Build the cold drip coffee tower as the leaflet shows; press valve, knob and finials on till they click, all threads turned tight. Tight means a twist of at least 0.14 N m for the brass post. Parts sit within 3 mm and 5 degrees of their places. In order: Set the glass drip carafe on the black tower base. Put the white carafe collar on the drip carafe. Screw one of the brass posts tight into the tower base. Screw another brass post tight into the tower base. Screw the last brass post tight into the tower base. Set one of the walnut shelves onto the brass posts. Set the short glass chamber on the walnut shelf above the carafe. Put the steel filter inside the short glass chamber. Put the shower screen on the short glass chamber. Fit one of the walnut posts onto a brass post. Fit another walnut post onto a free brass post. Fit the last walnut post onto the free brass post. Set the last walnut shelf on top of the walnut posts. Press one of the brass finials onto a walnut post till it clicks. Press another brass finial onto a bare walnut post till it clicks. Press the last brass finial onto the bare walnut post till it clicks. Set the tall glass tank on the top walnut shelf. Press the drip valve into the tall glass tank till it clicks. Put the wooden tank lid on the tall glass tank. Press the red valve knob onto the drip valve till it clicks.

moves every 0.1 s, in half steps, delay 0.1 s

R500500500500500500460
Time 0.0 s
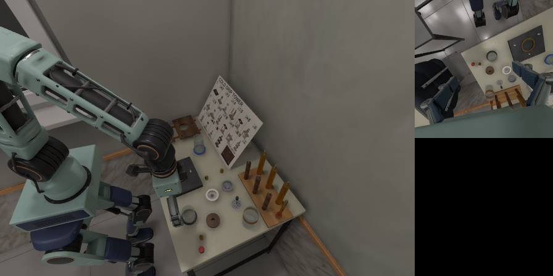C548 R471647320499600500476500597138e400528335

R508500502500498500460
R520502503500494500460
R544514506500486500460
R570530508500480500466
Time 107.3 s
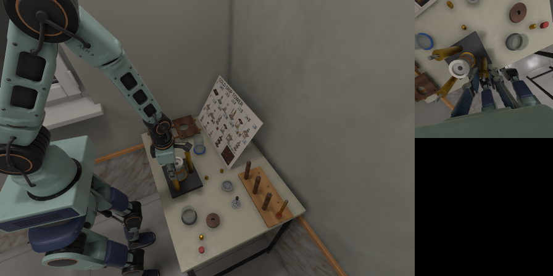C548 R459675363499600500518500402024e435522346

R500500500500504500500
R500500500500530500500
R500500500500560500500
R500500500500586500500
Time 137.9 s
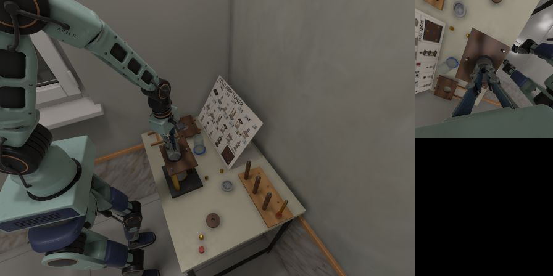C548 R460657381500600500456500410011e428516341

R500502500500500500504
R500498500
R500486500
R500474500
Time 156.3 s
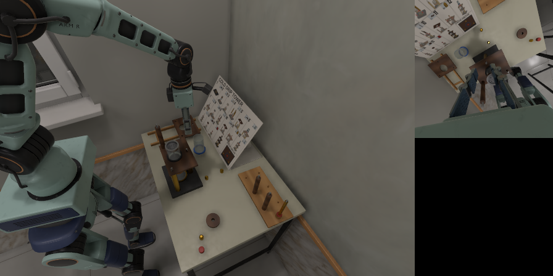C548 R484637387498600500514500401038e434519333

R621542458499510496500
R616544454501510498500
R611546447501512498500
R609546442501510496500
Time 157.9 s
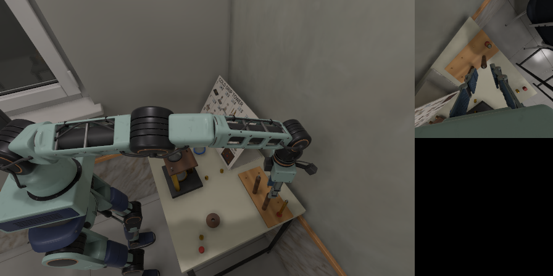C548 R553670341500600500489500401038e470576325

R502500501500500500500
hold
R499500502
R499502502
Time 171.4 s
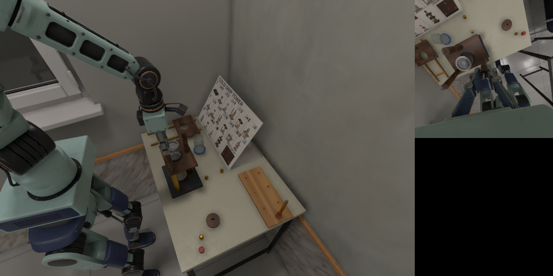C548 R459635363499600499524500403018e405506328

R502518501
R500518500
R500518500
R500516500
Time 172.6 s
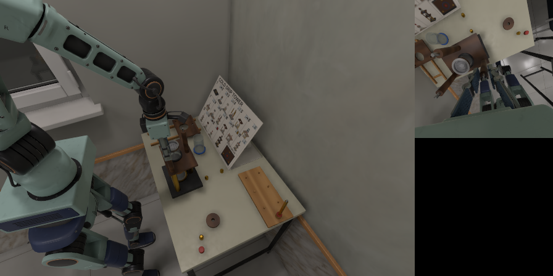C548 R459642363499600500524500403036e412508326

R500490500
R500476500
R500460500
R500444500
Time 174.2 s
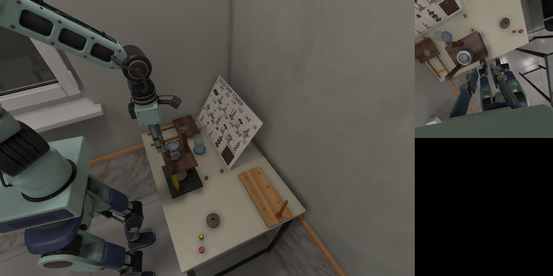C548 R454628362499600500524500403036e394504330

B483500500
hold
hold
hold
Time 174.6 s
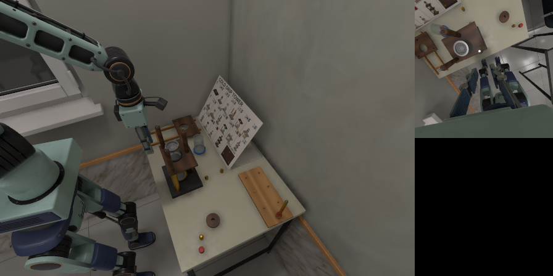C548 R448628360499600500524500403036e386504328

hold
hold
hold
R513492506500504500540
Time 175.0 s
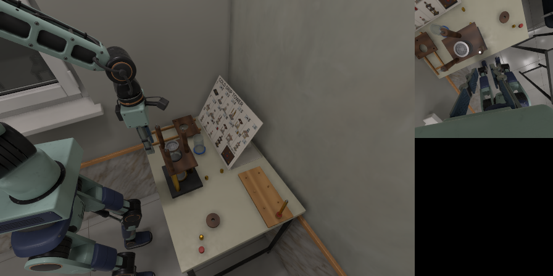C548 R448627360499600500524500403036e386504328

R531486515500508500540
R557490527500516500540
R582496540500522500540
R600502553500526500540
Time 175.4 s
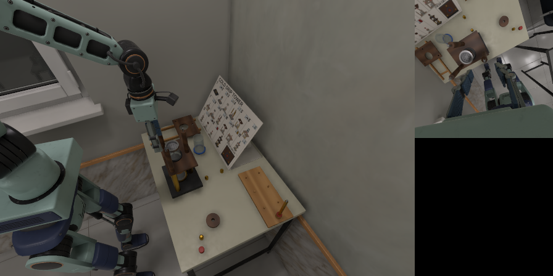C548 R460625366499600500513500401076e399508325

R609508564500528500540
R610514577500530500540
R604520583501530498529
R596526592501530496500
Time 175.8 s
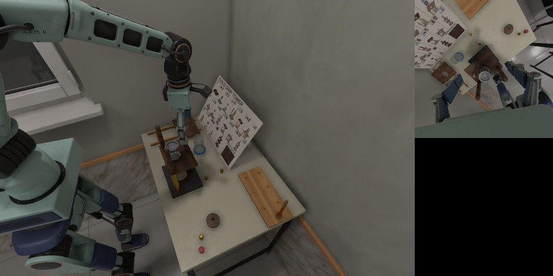C548 R483628382498600499491499400133e424521330

R582530598501530496500
R564538608501530498500
R546546616501532498500
R522554620501532496500
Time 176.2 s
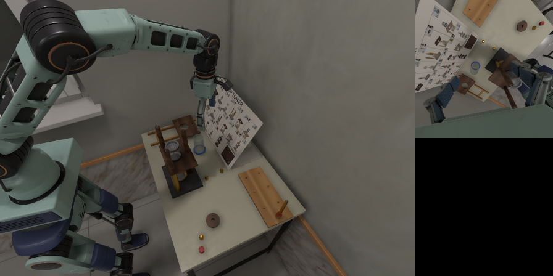C548 R498636404498600498468498405134e439539347

R497558621501530496500
R475562618503530497500
R461566610503530497500
R446568602503530497500
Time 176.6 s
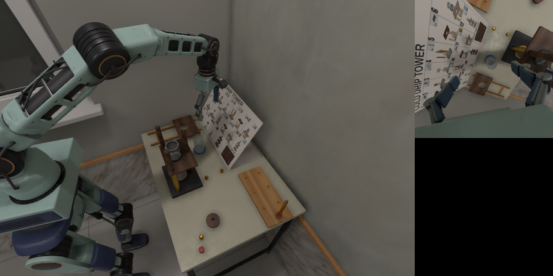C548 R494650429498600498446498416134e441553366

R437572597501530498500
R431574589501530498500
R426578584502530499500
R427582574502530499500
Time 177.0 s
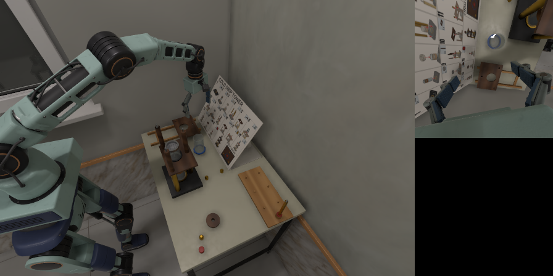C548 R480667449499600498428498430134e436562382

R428590568502530499500
R434600561502530501500
R442602549502528501500
R455602536501526498500
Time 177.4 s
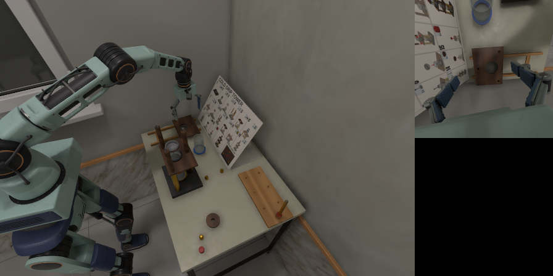C548 R465688462499600499414498448134e430576394

R469596525501524498500
R484574512502518501500
R495550503502512501500
R499526502
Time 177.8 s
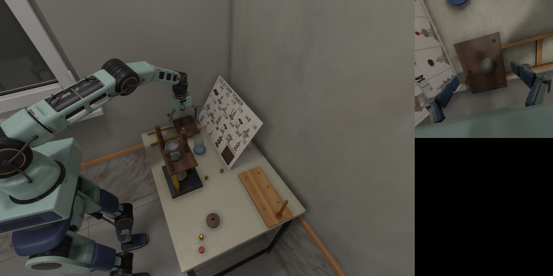C548 R461705465499600499408498462134e427590399

hold
hold
hold
R502514499
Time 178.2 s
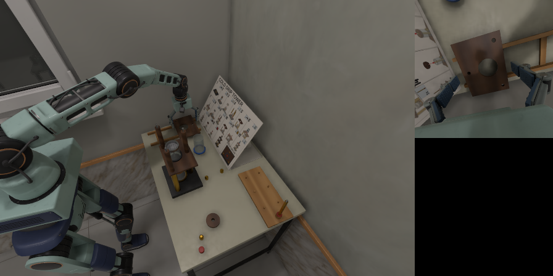C548 R461706465499600499408499462134e427590399

R502530499501500498500
R500536500
R498530501
R500518500
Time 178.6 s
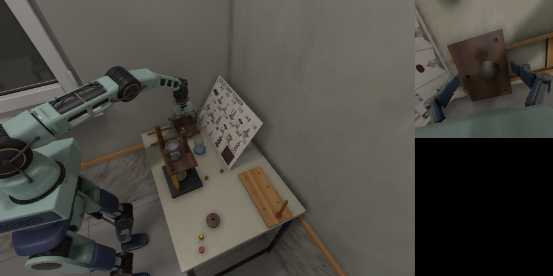C548 R461712465500600499408500462134e426596400

hold
hold
hold
R500500500500500500460
R500500500500500500460
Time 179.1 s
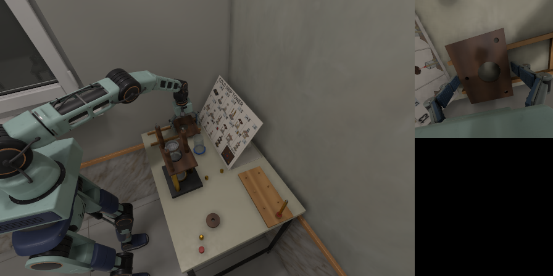C548 R461713465500600499408500462134e426597400

R500500500500500500460
R500500500500500500460
R500500500500500500490
R500500500500500500490
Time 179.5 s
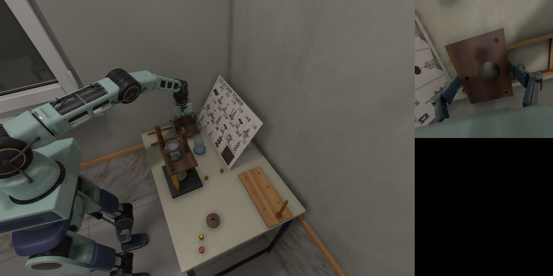C548 R461713465500600499408500462121e426597400

R500488500500500500490
R500468500
R501438498
R500410492
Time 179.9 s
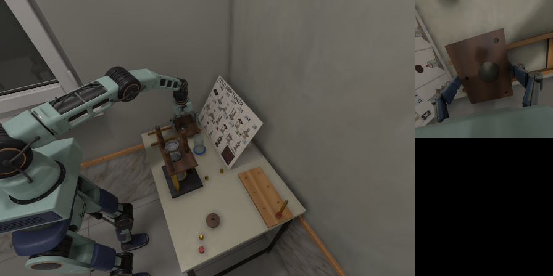C548 R461708465500600499408500462121e427589399

R501386482
R500374469499498502500
R501372457
R500374444
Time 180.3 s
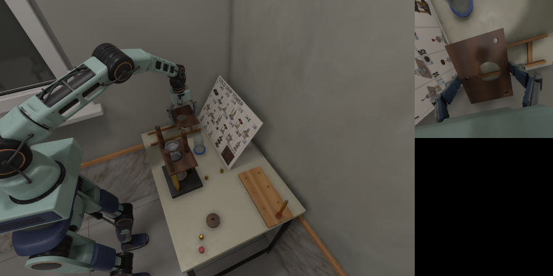C548 R461684460501600501408501461121e428564391

R501380434
R502388424
R502394414
R502400405
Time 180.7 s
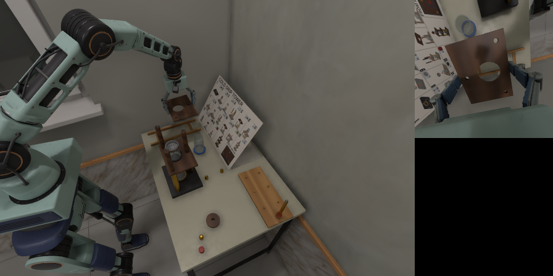C548 R461661447501600501408501461121e427545380

R502410399
R503418393
R506424386498498501500
R503432379
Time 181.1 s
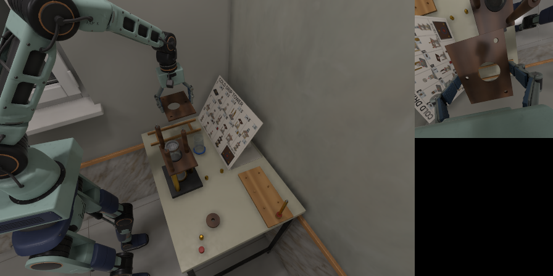C548 R462639423501600501408501461121e418522357

R502444374
R505456373
R504472383
R504490400
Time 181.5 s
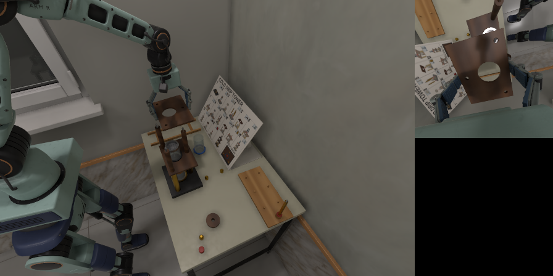C548 R462629399501600501408501460121e410514345

R502506428
R503520459
R501520482
hold
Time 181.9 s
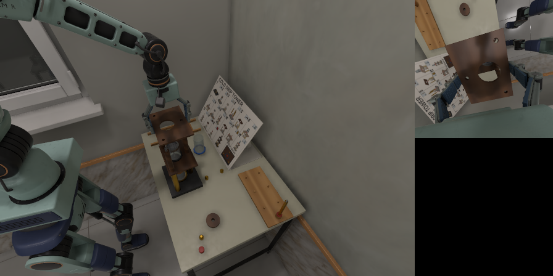C548 R463630383500600500408500460121e405511338

R501502498
hold
hold
R502506501
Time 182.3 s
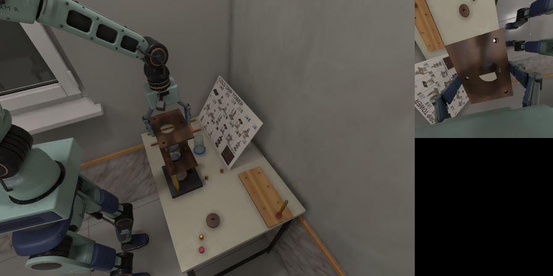C548 R463631382500600500408500460121e406511338

R502514499
R502516501
R500516500
R498516499
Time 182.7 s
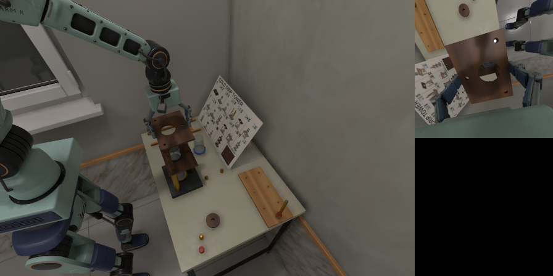C548 R463634382500600500408500460121e408512339

R498518499
R500518500
R500516500
R500516500
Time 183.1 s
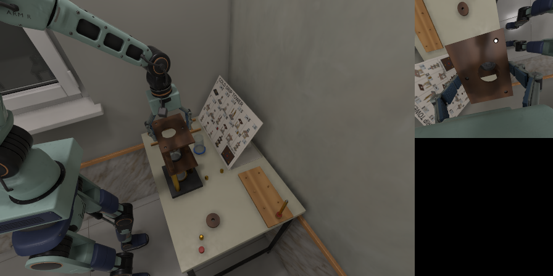C548 R463638382500600500408499460121e410513339

R500516500
hold
R500502500
hold
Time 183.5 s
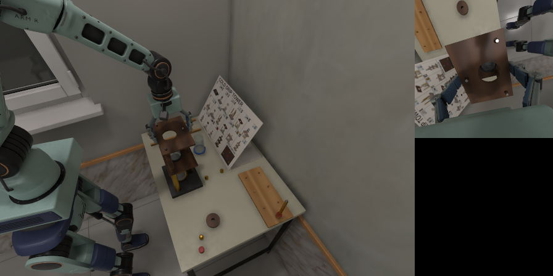C548 R463640382500600500408500460121e411514340

hold
R500502500500500500513
hold
hold
hold
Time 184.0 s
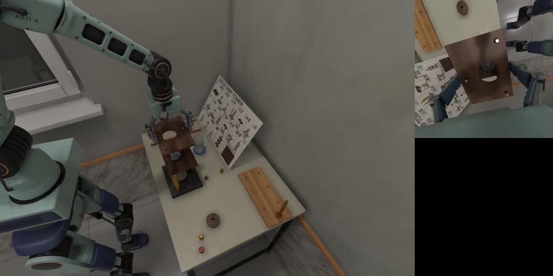C548 R463640382500600500408499460134e411514340

R500488500
R500466500
R500454500
R500452500
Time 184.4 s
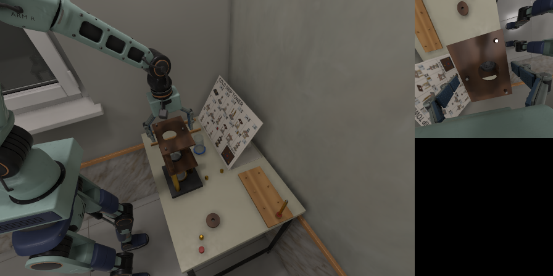C548 R463637382500600500408500460134e409513339

R500464500
R500484500
hold
hold
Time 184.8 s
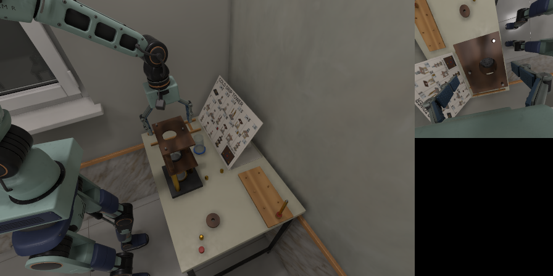C548 R463630382500600500408500460134e405511338

hold
R500484500499488502460
R504470501499476502460
R517472498499470502460
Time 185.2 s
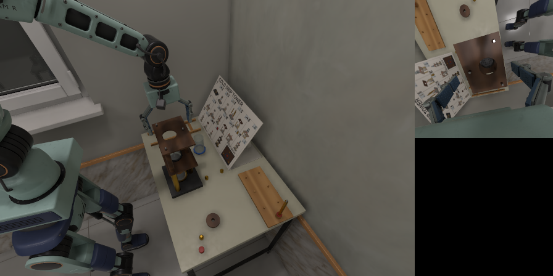C548 R463627382499600499411499455132e404510337

R536484497499464504460
R568500495498446508460
R593512494500426508460
R601526494502420509460
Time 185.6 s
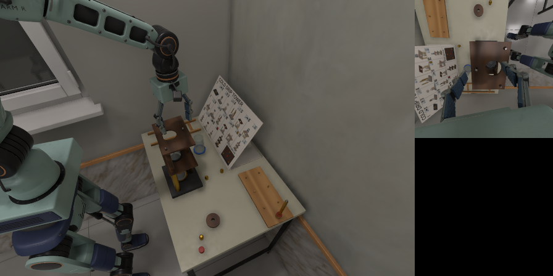C548 R474625381495600498432495426081e417516336

R595532492502422509461
R569536496502438507500
R538538498503454505500
R515550500503452505500
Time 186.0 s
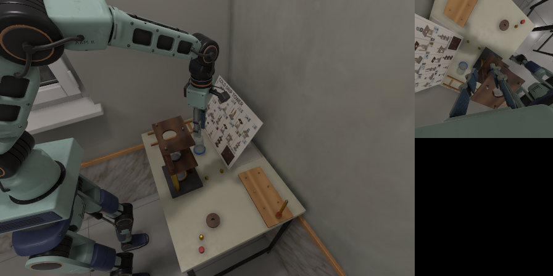C548 R491632380489599496478493403034e434530335

R504570499505444505500
R502598501506430508500
R500618500508422510500
R499630502506448508500
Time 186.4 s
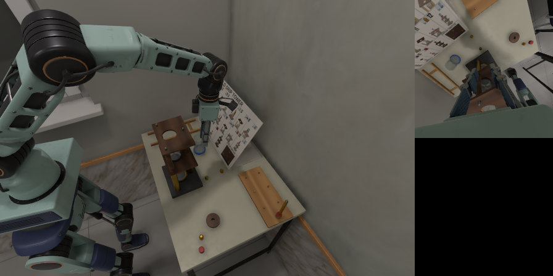C548 R492650380485599493526497403034e444543335

R499634502
R498636499
R498634499501500498500
R500624500
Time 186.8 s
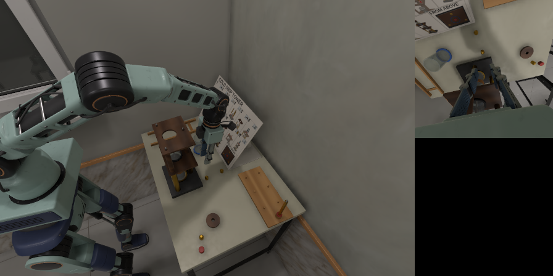C548 R492679380483598493541500409034e453560338

R500608500
R500580500
R502552501
R502526501
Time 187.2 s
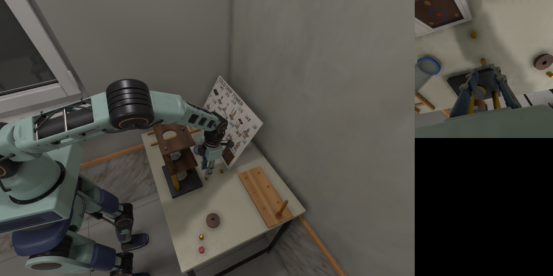C548 R492700380483598493541501409034e457573340

R500508500
hold
hold
R500516500
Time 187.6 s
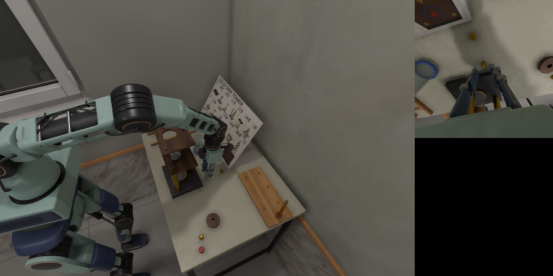C548 R492703380484598493541500409034e457573341

R500534500
R500540500
R500532500
R498518499
